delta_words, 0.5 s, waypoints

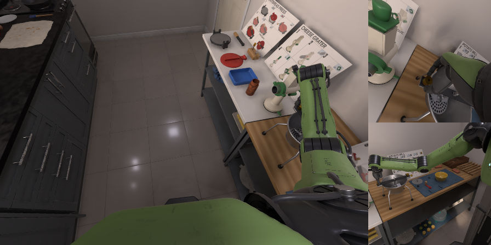R 546 560 437, 0 100 0, 100 0 3, 17, tips 12 24 125, 19 68 125, 7 45 69, -11 42 62. Base. Camera 1633, 0 85 52, 100 0 0

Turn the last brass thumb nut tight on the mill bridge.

R right 0 close 17t494517499i506483498m500500499r500500500 B500500500
